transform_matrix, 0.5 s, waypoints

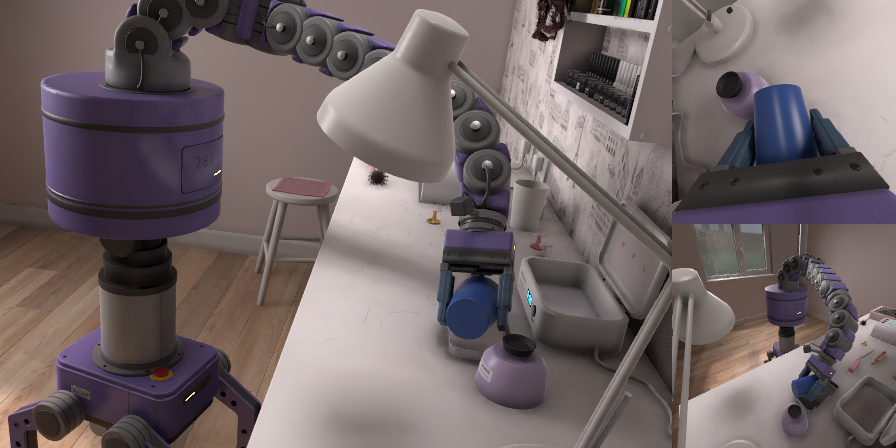R 736 -225 49, 13 -65 -75, -98 0 -17, 70. Base. Camera 817 -1060 463, -31 89 -34, 93 36 9
matrix: -0.112 -0.985 0.133 0.736 -0.762 0.000 -0.647 -0.225 0.637 -0.174 -0.751 0.049; gripper: 0.070
base: 0.000 0.000 0.000

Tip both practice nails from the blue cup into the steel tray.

matrix: -0.110 -0.985 0.131 0.739 -0.706 -0.015 -0.708 -0.234 0.700 -0.171 -0.693 0.054; gripper: 0.060
